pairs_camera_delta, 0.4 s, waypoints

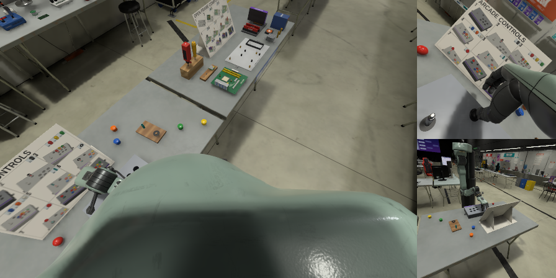R -497 208 714, -13 42 90, -94 -33 2, 51, tips 19 22 148, 31 92 150, 8 91 150, -13 48 79. Base. Camera 1616, 0 -46 -89

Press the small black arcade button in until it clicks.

position x=-2 y=+2 z=-14 rotation rx=+0.3 ry=-0.4 rz=+0.2 grip=+3 thumb thumb_x=+1 thumb_y=-2 thumb_z=+1 index index_x=+0 index_y=+0 index_z=+0 ring ring_x=+0 ring_y=+0 ring_z=+0 | base forward=+0 left=+0 turn_left=+0.0
